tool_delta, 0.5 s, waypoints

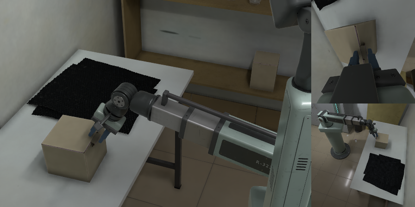R -216 1018 1151, -48 86 16, 82 51 -26, 29. Camera 1922, -1 61 79, 100 2 0

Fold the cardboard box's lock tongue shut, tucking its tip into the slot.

R500499505501500500500
